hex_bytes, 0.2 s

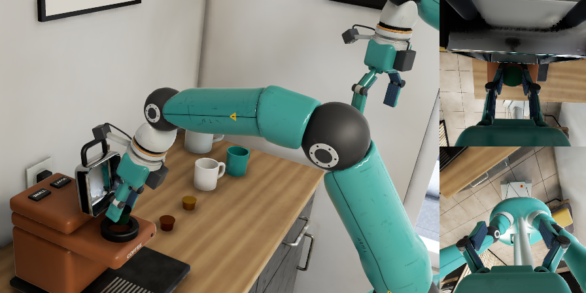R 335 321 918, 0 100 0, 78 0 62, 96. L -125 531 815, -31 94 15, 42 0 91, 36. Camera 1659, 5 43 90, 99 -11 0

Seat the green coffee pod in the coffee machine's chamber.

8008008008008008000007C97F988A800800800A39
